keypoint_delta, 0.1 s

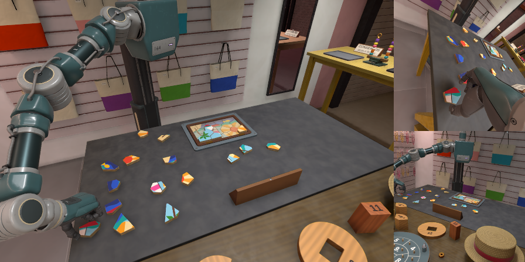R -325 525 312, 0 100 -1, 31 1 95, 39, tips 15 9 124, 15 84 125, 7 43 74, -9 40 66, -21 39 60. Base. Camera 562, -2 58 82, 100 3 0

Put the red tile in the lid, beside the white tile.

R501508499500501507495501495t500504500i500496500m500501499r500500500l500500500 B500500500
